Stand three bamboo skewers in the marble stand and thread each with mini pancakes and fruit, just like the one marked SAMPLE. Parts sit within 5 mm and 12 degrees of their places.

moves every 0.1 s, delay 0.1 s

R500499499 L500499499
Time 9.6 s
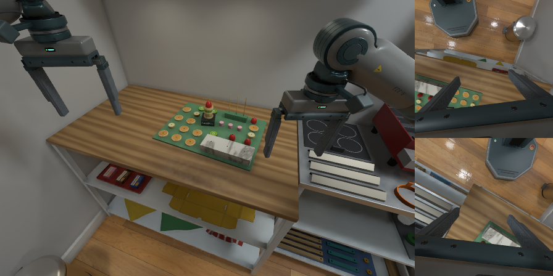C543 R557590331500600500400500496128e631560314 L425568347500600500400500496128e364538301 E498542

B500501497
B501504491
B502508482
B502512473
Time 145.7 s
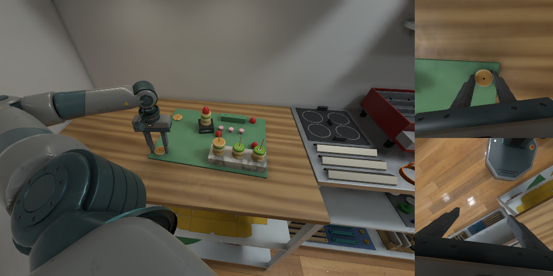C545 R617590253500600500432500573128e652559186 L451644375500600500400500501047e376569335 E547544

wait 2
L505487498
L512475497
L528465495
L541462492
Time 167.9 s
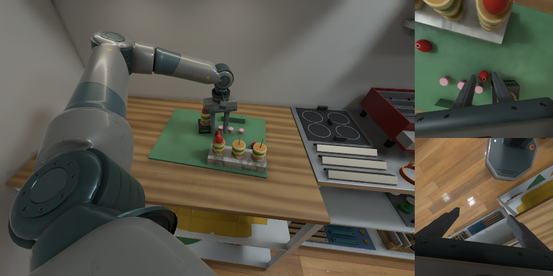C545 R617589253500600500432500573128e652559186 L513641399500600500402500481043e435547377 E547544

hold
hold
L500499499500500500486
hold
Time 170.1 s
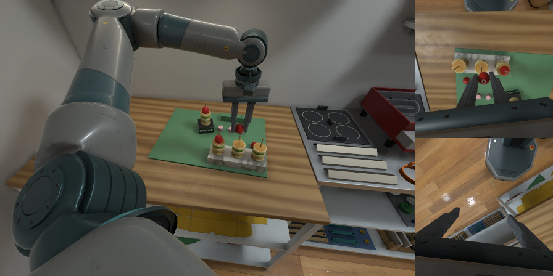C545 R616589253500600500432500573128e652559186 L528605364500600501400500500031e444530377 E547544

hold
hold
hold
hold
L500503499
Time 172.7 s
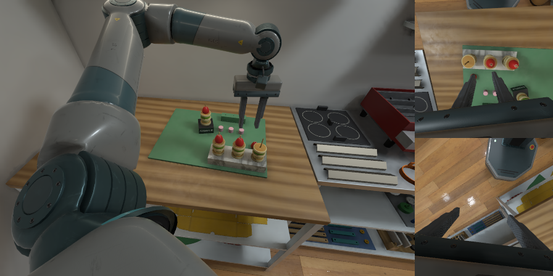C545 R617589253500600500432500573128e652559186 L538604369500600499400500501043e453527378 E547544

L523549520
L519554517
L518554516e528524504
L513548512e522522503
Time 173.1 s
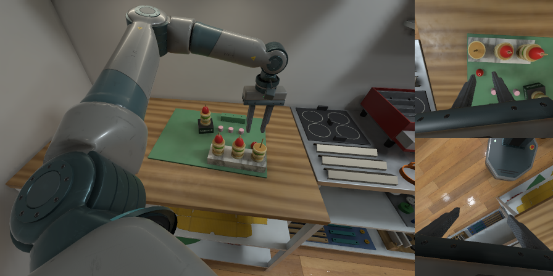C545 R616589253500600500432500573128e652559186 L546619377500600499400500501043e463534379 E547544

L509538507
L503523503
L501511500
hold
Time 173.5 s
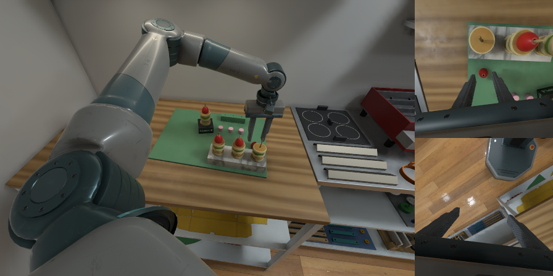C545 R616589253500600500432500573128e651559186 L550633380500600499400500501043e468540380 E547544

hold
hold
L499512500
L499523500
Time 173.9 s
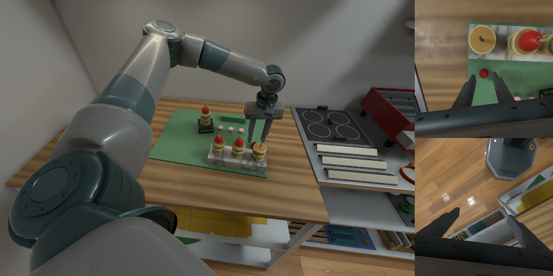C545 R616589253500600500432500573128e652559186 L550634380500600500400500501043e469541380 E547544

L499528500
L500523500
L499514499
L499506499
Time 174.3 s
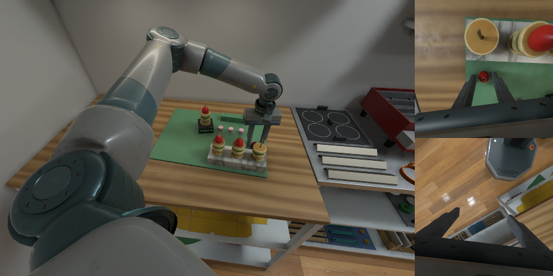C545 R616589253500600500432500573128e652559186 L550642380500600500400500501043e470545381 E547544

hold
L499500499500500500486
hold
hold
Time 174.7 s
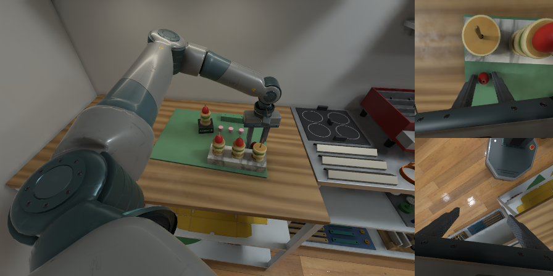C545 R616589253500600500432500573128e652559186 L550643380500600500400500501031e470546381 E547544

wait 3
L500485497
L499470494
L498453487e495474497
L497443480
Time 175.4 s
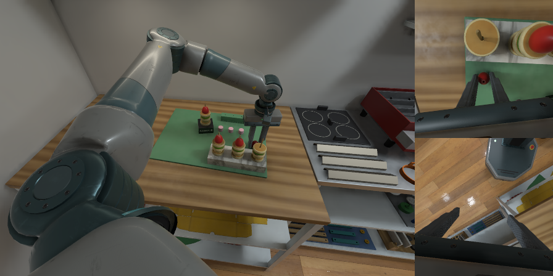C545 R616589253500600500432500573128e651559186 L550640380500600500400500501031e469544380 E547544

L496436475
L496434472
L495437468
L495443465
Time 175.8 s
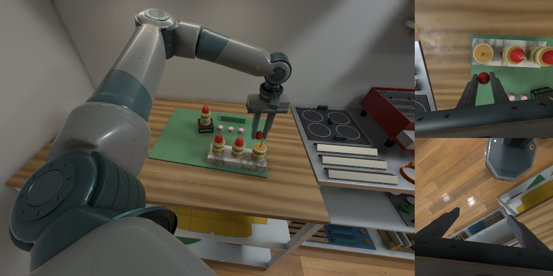C545 R616589253500600500432500573128e652559186 L550619373501600500400501501031e466533379 E547544

L494461463e502476494
L495479465e504484496
L496493475
hold
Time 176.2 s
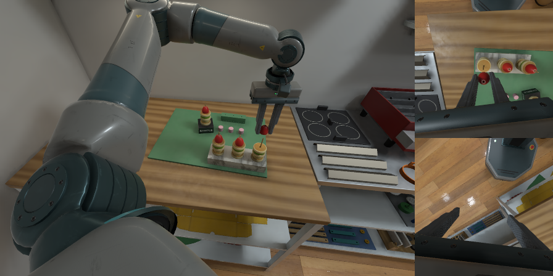C545 R616589253500600500432500573128e652559186 L548605361500600500400500501031e465525377 E547544

hold
hold
hold
hold
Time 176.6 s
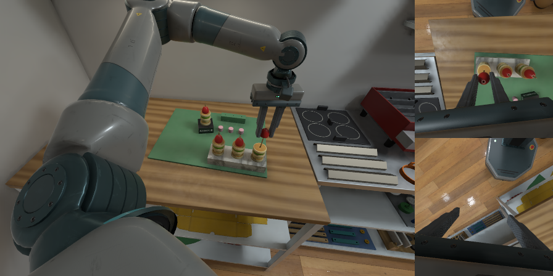C545 R616589253500600500432500573128e652559186 L548605358500600500400500501031e466525377 E547544

L499504499
L499509499
L499513499
L500515500
L499522500
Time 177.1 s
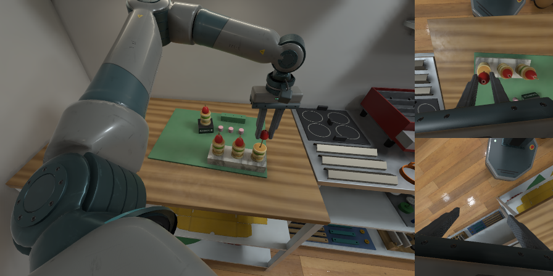C545 R616589253500600500432500573128e652559186 L548607358500600500400500501031e466526377 E547544

L499529500
L498528500
L498522500500500500512
L498512500
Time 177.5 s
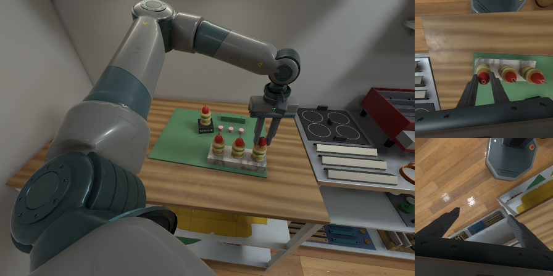C545 R616589253500600500432500573128e652559186 L548616358500600500400500501031e467530379 E547544

hold
hold
L500500499
hold
hold
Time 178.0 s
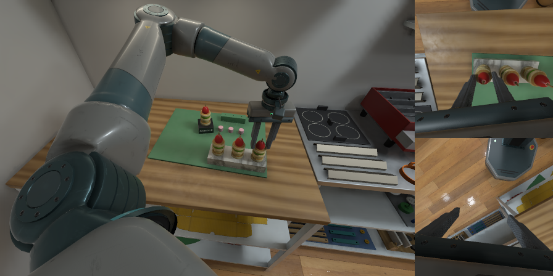C545 R616589253500600500432500573128e652559186 L547619358500600500400500501043e467532379 E547544

hold
L499486500
L499473500e498485497
L499459500
L499451497
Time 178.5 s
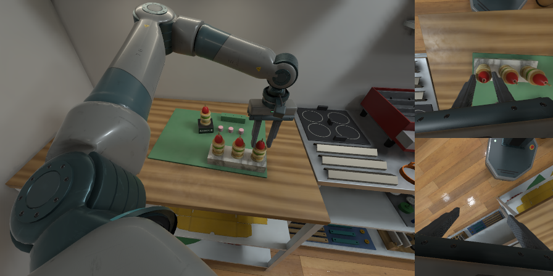C545 R616589253500600500432500573128e652559186 L547616358500600500400500501043e467531378 E547544

L499447489
L499445480500500500540
L499446473500500500540e504471490
L499447471500500500539e506468488
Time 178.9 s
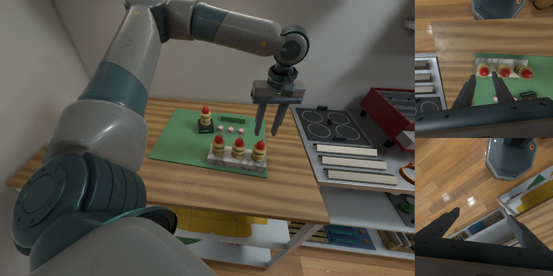C545 R616590253500600500432500573128e652559186 L547600356500600500400500501051e465523376 E547544

L499454474
L499464479
L499478487
hold
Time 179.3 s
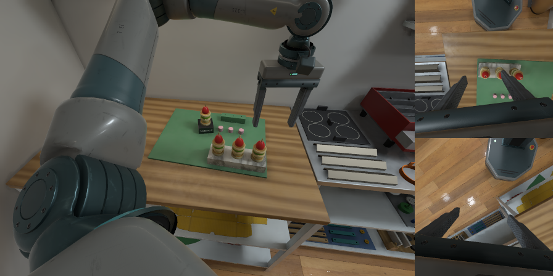C545 R616589253500600500432500573128e652559186 L547584347500600500400500501090e466513373 E547544

hold
hold
hold
hold
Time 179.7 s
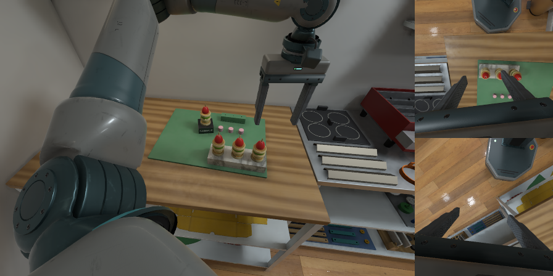C545 R616589253500600500432500573128e652559186 L547581346500600500400500501090e466512372 E547544

hold
hold
hold
hold
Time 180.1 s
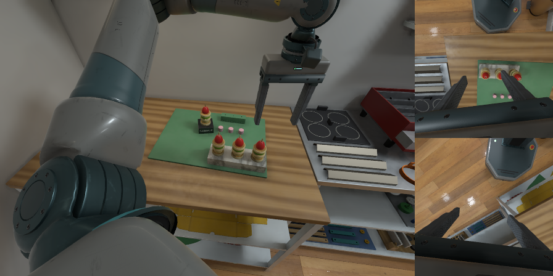C545 R616589253500600500432500573128e652559186 L547581346500600500400500501090e466512372 E547544

hold
hold
hold
hold
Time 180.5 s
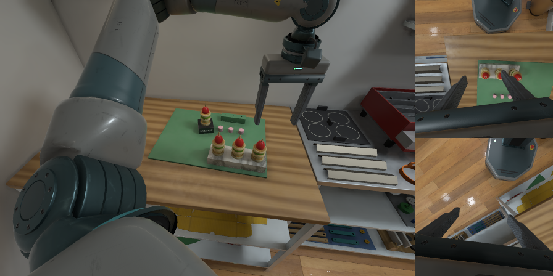C545 R616589253500600500432500573128e652559186 L547581346500600500400500501090e466512372 E547544

done
